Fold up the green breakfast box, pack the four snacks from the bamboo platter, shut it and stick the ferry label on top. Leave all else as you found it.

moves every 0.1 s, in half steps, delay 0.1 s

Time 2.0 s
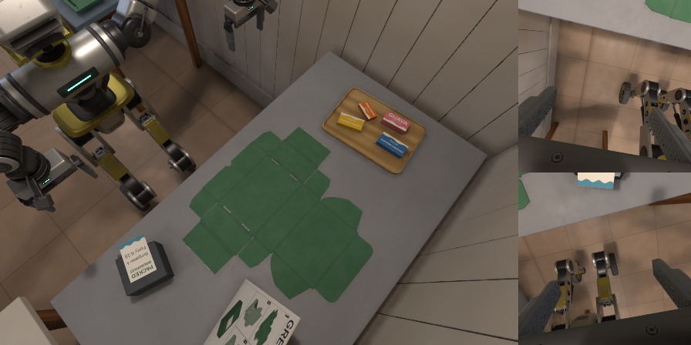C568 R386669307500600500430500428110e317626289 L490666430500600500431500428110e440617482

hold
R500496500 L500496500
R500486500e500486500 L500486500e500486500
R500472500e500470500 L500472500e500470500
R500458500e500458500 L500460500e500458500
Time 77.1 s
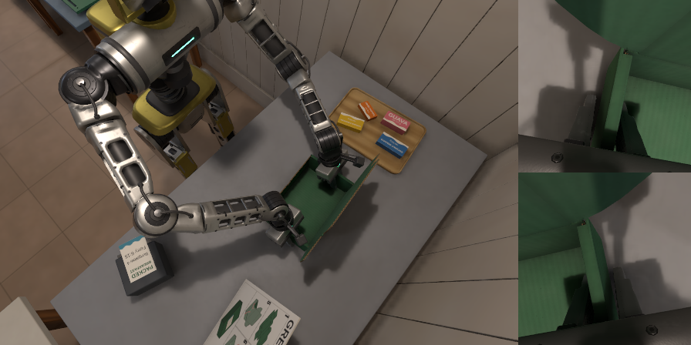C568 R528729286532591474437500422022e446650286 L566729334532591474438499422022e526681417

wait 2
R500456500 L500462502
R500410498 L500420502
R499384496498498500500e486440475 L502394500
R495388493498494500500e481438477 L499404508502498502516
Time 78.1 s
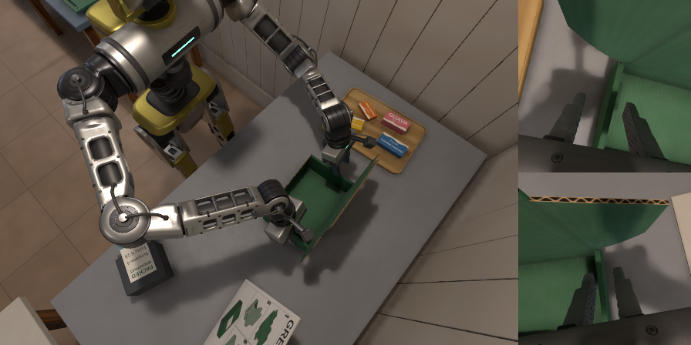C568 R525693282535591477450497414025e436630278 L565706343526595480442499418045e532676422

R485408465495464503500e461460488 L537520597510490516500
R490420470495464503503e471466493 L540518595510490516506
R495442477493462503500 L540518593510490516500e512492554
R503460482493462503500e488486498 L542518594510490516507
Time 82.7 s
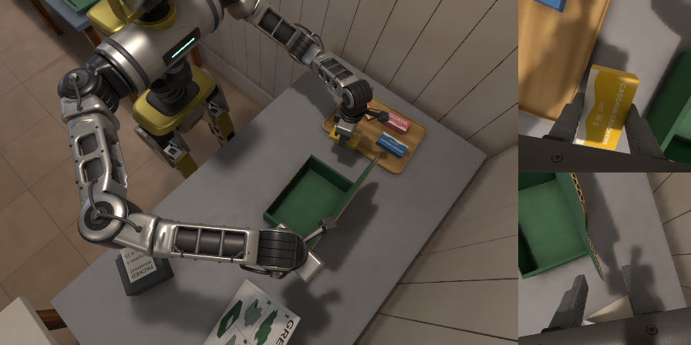C568 R528671270537592509570478432042e437625278 L568705361514599496450503414046e535674426

R481528503496478501500 L448478407501510496500
L446490407502510502500
L443504408503510509500
L443516410504510515500
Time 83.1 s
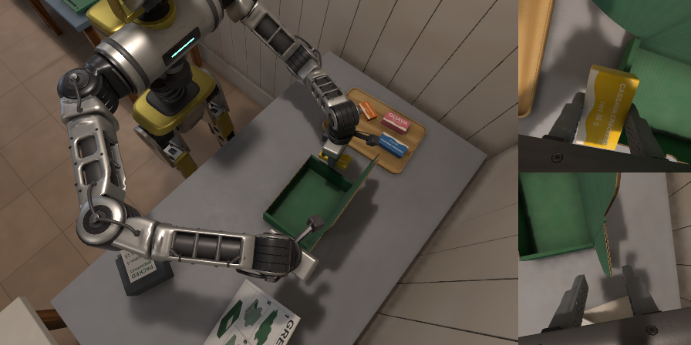C568 R526674271536593511576477439042e435627278 L557702340513599496443504418046e532671408

L441524410507510519500
L446526417507510519500
L466516448502506512500
L486504484499502504500
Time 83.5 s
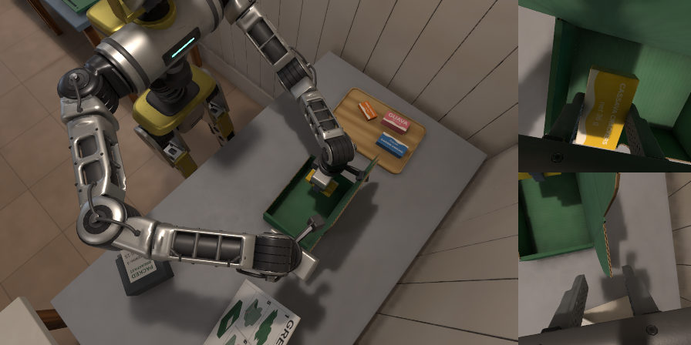C568 R526674270536593511576478439042e435627278 L547707324500600500438500422046e525665392

L500500500
hold
hold
hold
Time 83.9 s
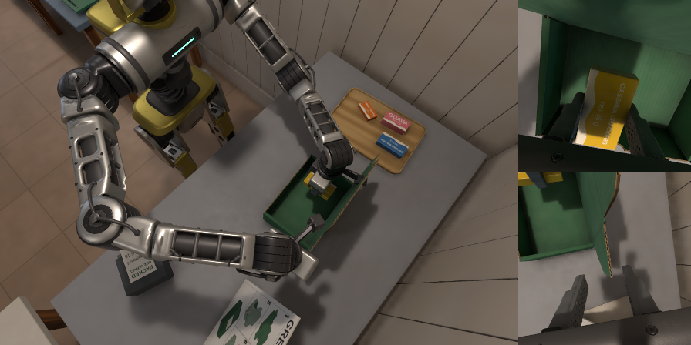C568 R526674270536593511576478439042e435627278 L546707324500600500438500422046e525665392

hold
L502500502
hold
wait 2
L502538500
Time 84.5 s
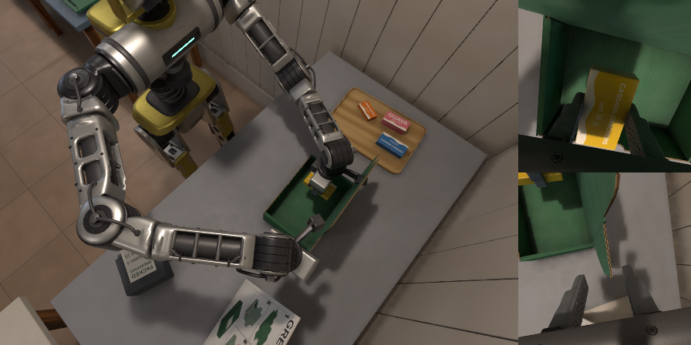C568 R526674270536593511576478439042e435627278 L547707324500600500438500422046e526665392

L502578498502502500500
L500598498
L500590498
L500568500
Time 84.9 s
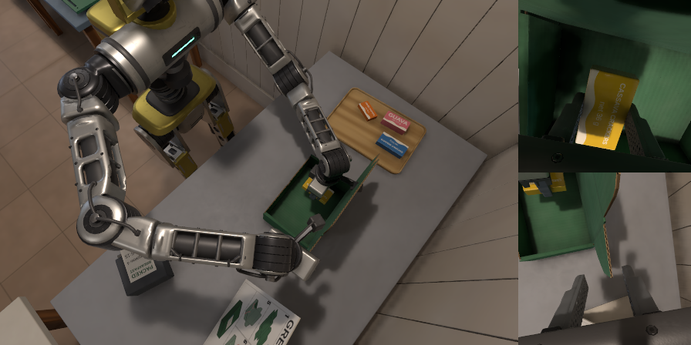C568 R526674270536593511576478439042e435627278 L547723324500600501437501422046e522669391

R500500500 L500540500
L500516500
L500504500500500500513
hold
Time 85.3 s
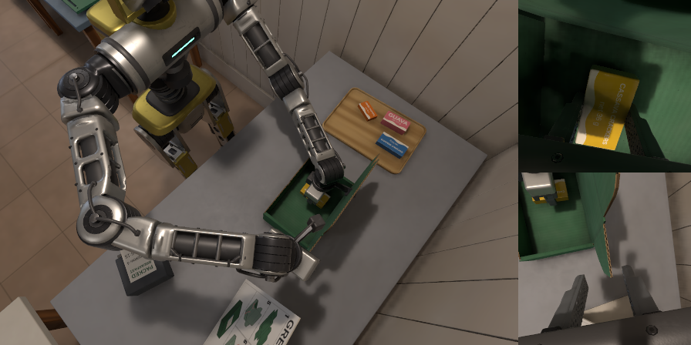C568 R526674270536593511576477439042e435627278 L547731324500600501437500422046e520669391

hold
hold
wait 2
L500454500
L502406502e528486515
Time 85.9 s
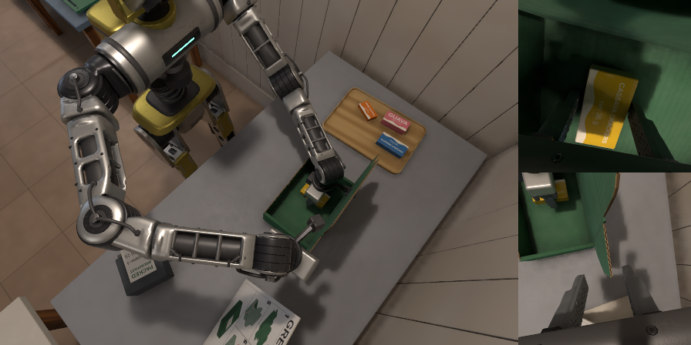C568 R526674270536593511576478439042e435627278 L547730324500600501437500422059e521669391

L509390509498500500500
L516404525498504500500
L536440552498510498500
L556474580496514497500
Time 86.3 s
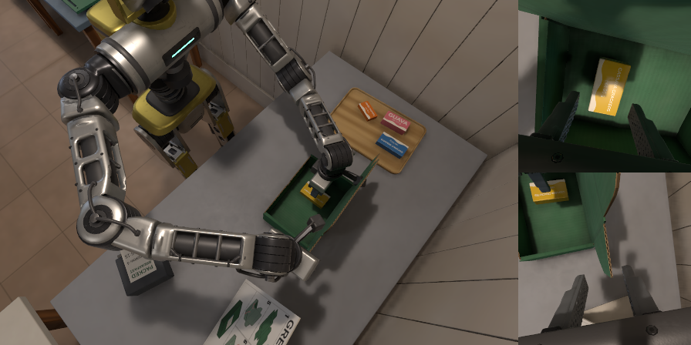C568 R526674270536593511576478439042e435627278 L549708327501600499435500424059e529667398

L564496595496516497500
L566500595494516497503
L564502593494518497500
L564502593496518497500
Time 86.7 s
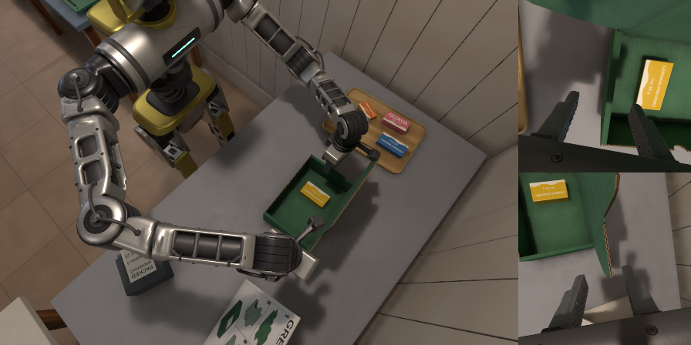C568 R526674270536593511576478439042e435627278 L563707347503600495427499432062e536671417

L566502593497516495500
L566504593495516495500
L565510591494516497500
L563514591494516497500
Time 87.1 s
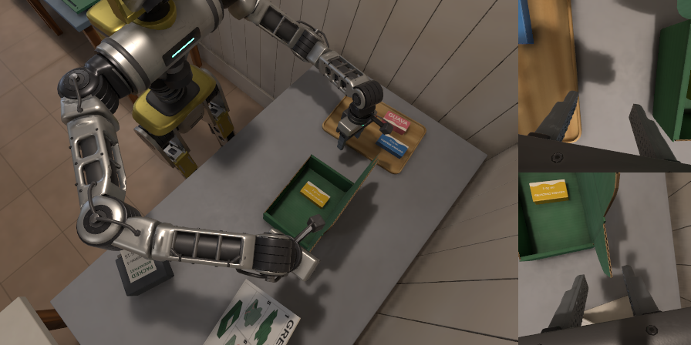C568 R526674270536593511576478439042e435627278 L578708370505599490418499443062e539671436

L565516591495516495500
L564516593495518495500
L564516593495518495500
L563516591495516495500
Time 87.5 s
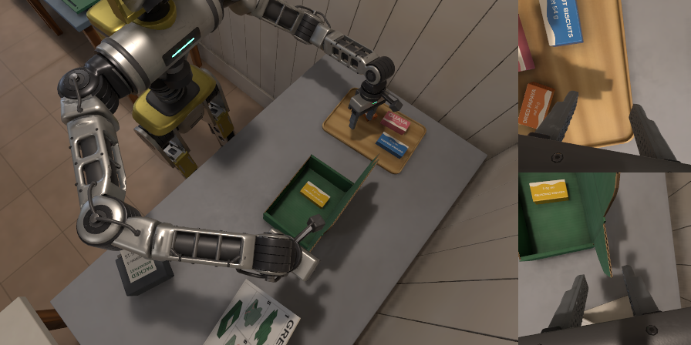C568 R526674270536593511576478439042e435627278 L590711388507599485412499453062e539668451

L563516591494516497500
L560516584494516497500
L538510553
L513504518
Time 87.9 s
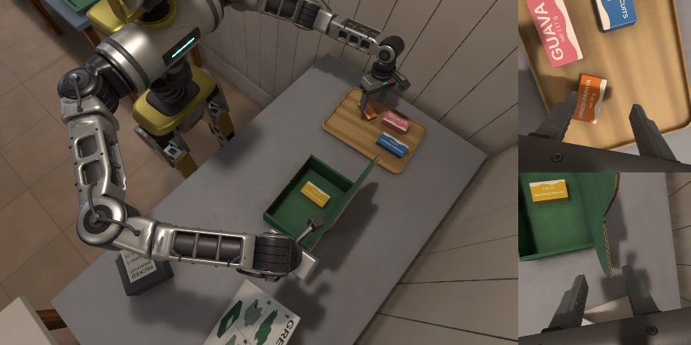C568 R526674270536593511576478439042e435627278 L602714406507598481407499463062e539665457

hold
hold
hold
hold
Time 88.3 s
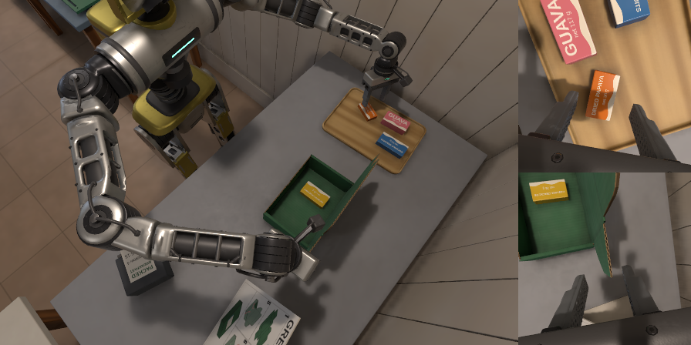C568 R526674270536593511576478439042e435627278 L603715407507598481407500463062e539665458

hold
L498500500
hold
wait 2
L500546500500500498500
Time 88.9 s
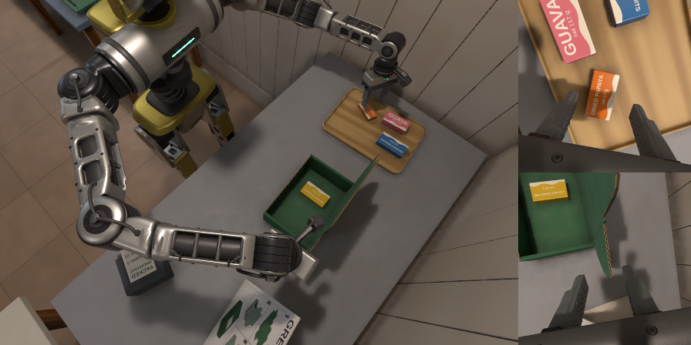C568 R526674270536593511576478439042e435627278 L602715407507598481407500463062e538665458

L502586500
L500580500
L502546500
L500520500
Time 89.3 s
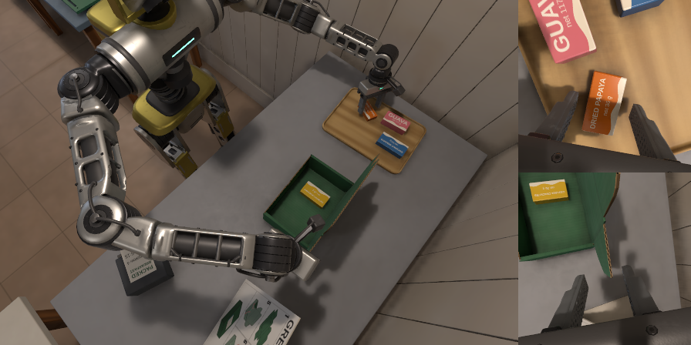C568 R526674270536593511576478439042e435627278 L603729407508598481407500463062e537669455

hold
hold
L498500500500500500471
hold
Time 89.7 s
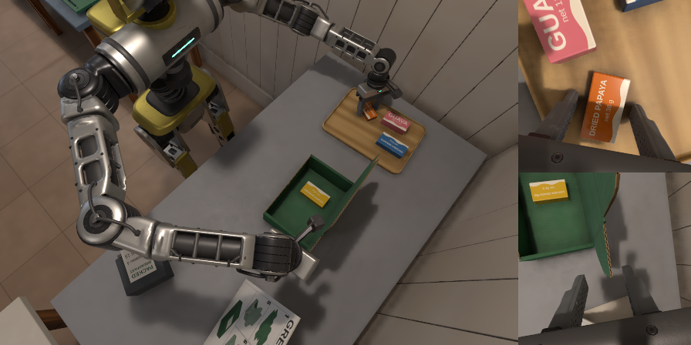C568 R526674270536593511576478439042e435627278 L603730407508598481407500463057e536669455

L500500500
hold
hold
hold
L495458491500498500500
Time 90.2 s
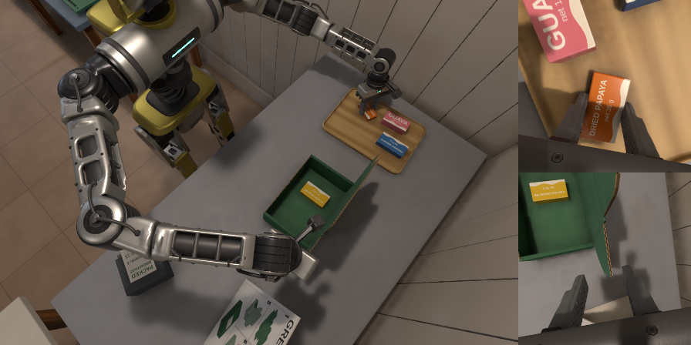C568 R526674270536593511576478439042e435627278 L602730407508598481407500463039e536669455

L487420480500496500500e509476520
L467424454500492500500
L447454427500490502500
L437474413500488502500
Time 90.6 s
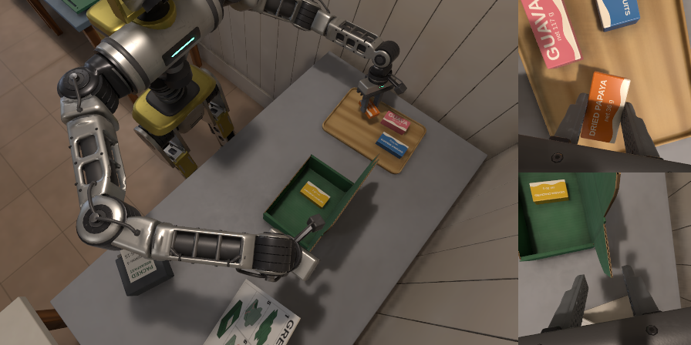C568 R526674271536593511576477439042e435627278 L596716397509598481409500458039e537667456

L437476411500486500500
L435478411500486500500
L435478411500488500500
L435480411500488502500
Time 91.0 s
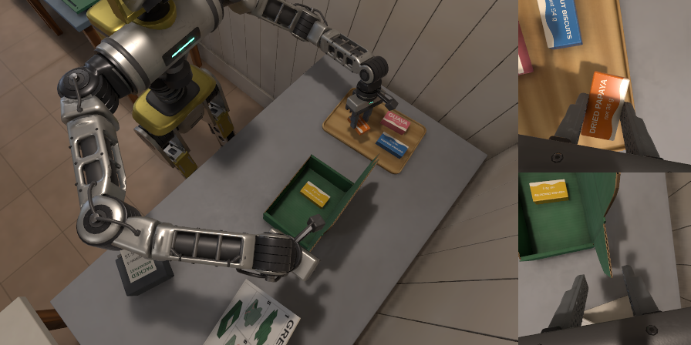C568 R526674270536593511576478439042e435627278 L583711378511598482414501450039e537671447

L437480411500486502500
L437482411500486500500
L435484409500488500500
L435488409500488500500
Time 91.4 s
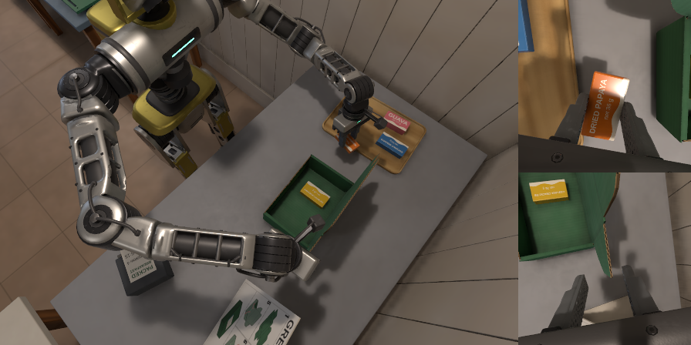C568 R526674270536593511576478439042e435627278 L569708358512598484419500441039e536674431

L435492411500486500500
L435496411498486500500
L435500411498488500500
L435500409500488500500
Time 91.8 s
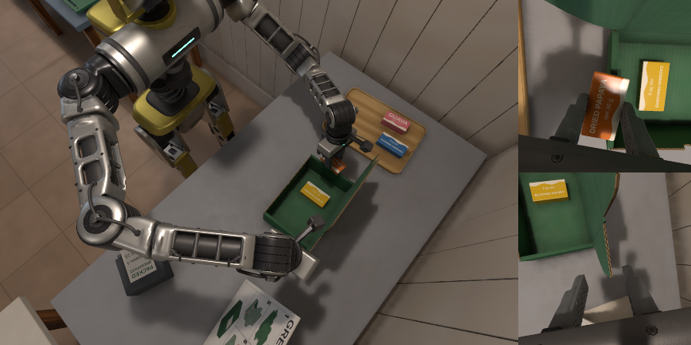C568 R526674270536593511576478439042e435627278 L556707339514598485425500433039e531675414

L435500409500486500500
L435498409500486500500
L433498411498488500500
L433498411498488500500
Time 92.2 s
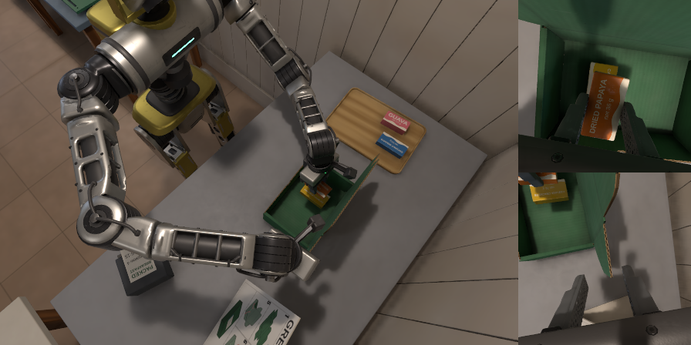C568 R526674270536593511576478439042e435627278 L542707319515598487433500426039e523671395

L440500418498488500500
L462500447500492500500
L487500482
hold
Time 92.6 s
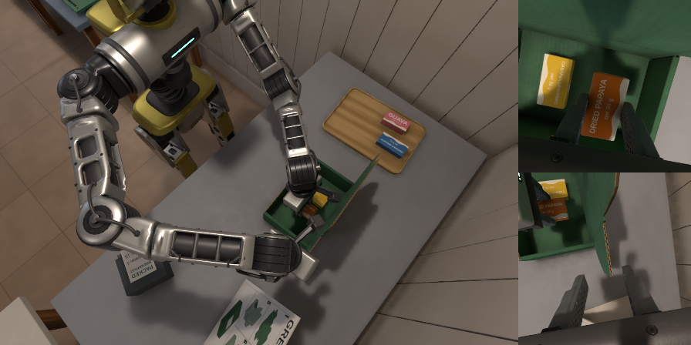C568 R526674270536593511576478439042e435627278 L534706307516598488437501422039e516666384

hold
hold
hold
L500540500500498500500
L500578500
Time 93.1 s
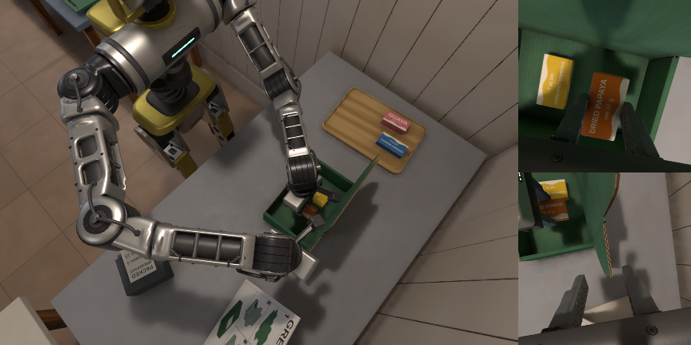C568 R526674270536593511576478439042e435627278 L534707307516598487437500422039e516667385

L500598500
L500592500498500500500
L498568500
L498538500
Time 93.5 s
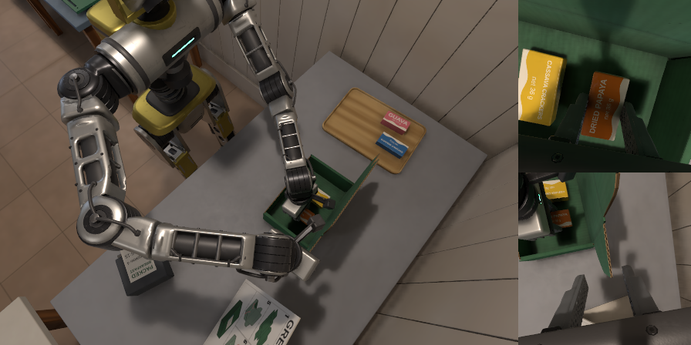C568 R526674270536593511576478439042e435627278 L534727308516598488438500422039e512671385

L500516500
L502508500500500500513
hold
hold
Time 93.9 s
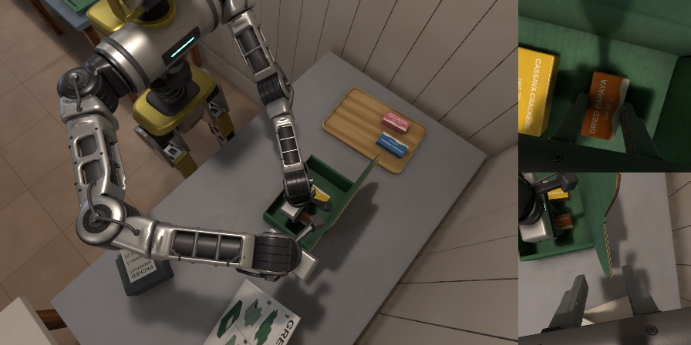C568 R526674271536593511576477439042e435627278 L534730307516598487438500422052e511671385

hold
hold
L500500502
hold
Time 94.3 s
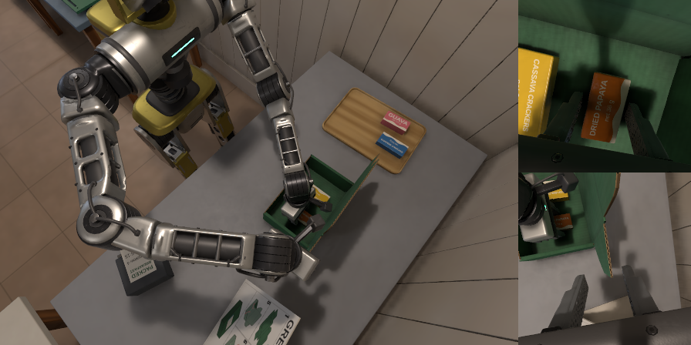C568 R526674270536593511576478439042e435627278 L534730307516598487438500422052e511672385

L500500500
hold
L500492498
L500454500e518492503
L502414500
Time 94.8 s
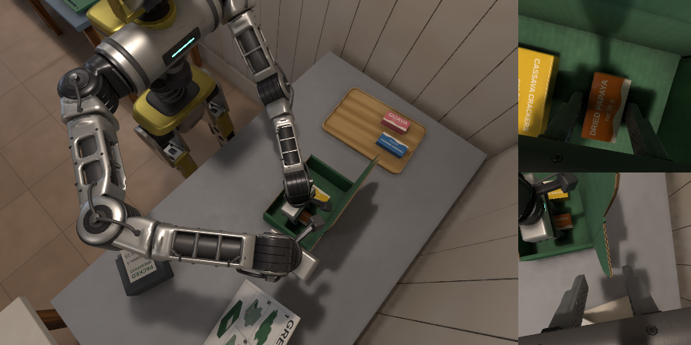C568 R526674270536593511576478439042e435627278 L534729307516598487438500422052e512671385

L505396507
L516404517500500500503
L540436541498500498500
L565472565497500495500
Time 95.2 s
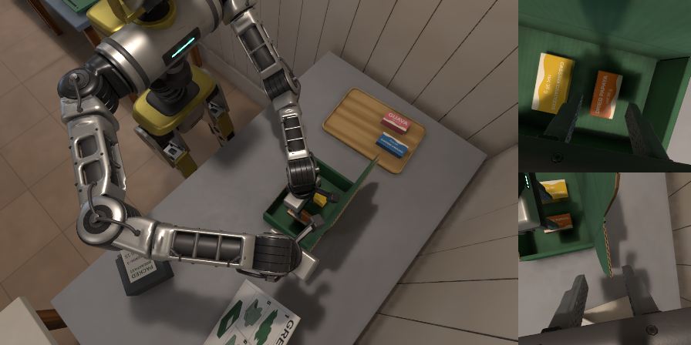C568 R526674270536593511576478439042e435627278 L536708310517598486438500422055e519669389

L577494577497500495503
L579500577497500495505
L577500577
L579500579497498495503
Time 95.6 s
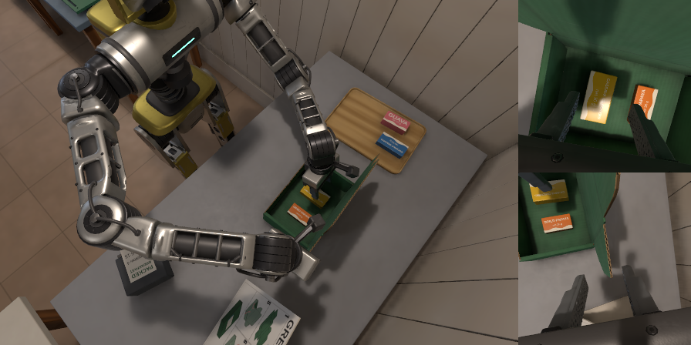C568 R526674270536593511576478439042e435627278 L552707326520597484438500422060e528674405

L579500577497498495500e535504576
L579502577497500495500e533498574
L580500573497500495500
L582504571497500495505
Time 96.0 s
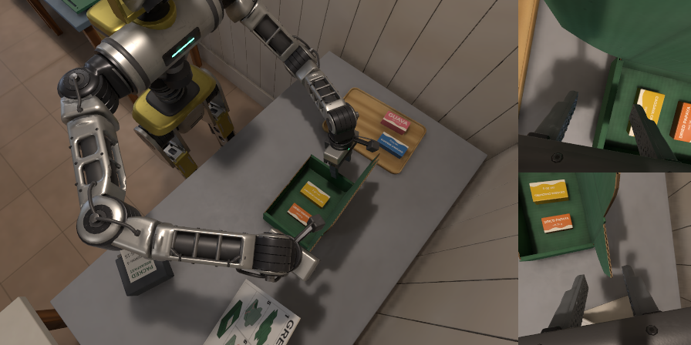C568 R526674270536593511576478439042e435627278 L569707343524595481438500422063e534674421

L587508564497500495500
L592512557497498495500
L598516548497498495500
L601516542497500493504
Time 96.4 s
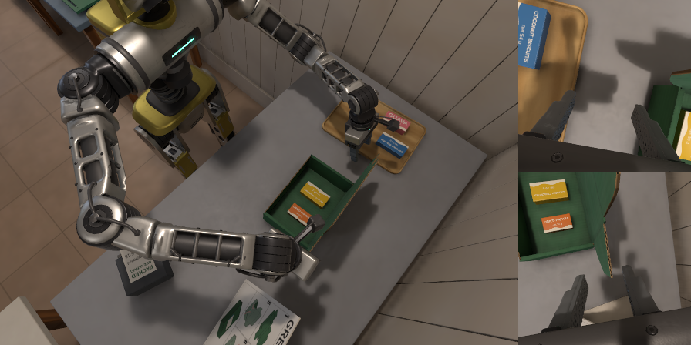C568 R526674270536593511576478439042e435627278 L587709357527594479439500421068e537672429

L601516540495500493500
L601518540495500495500
L601518538497500495500
L594518535497498493500
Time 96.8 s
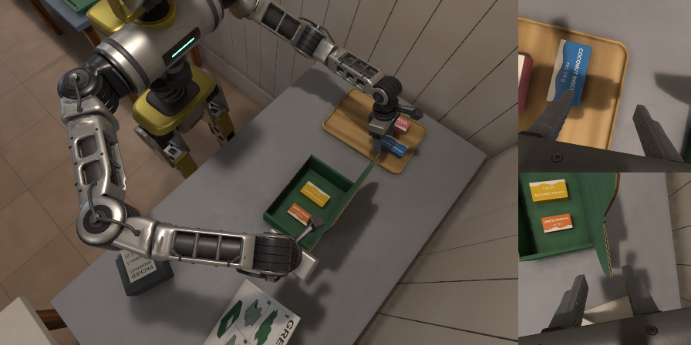C568 R526674270536593511576477439042e435627278 L609712366530592476438499421072e541666428

L557510521
L519504507498500498503
hold
hold
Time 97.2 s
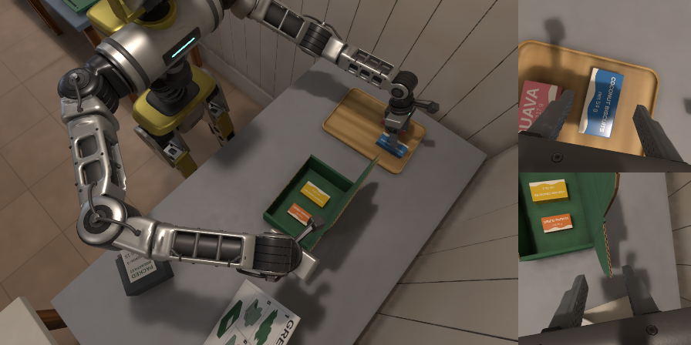C568 R526674270536593511576477439042e435627278 L619714370532591475439500421075e543663426

hold
hold
L502544498
L503582496502502500500
L501578496
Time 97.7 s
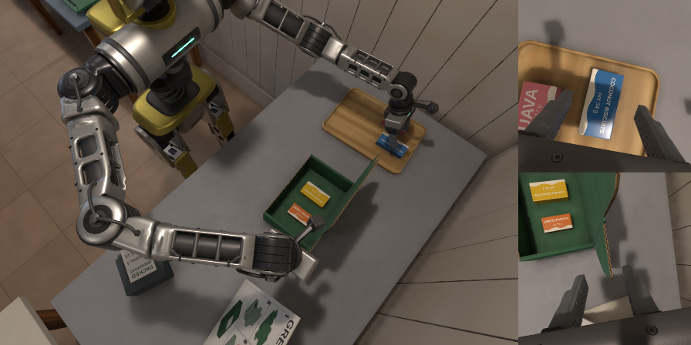C568 R526674271536593511576477439042e435627278 L619721370532591475439500421075e542664422

L500544498
L500520500
hold
hold
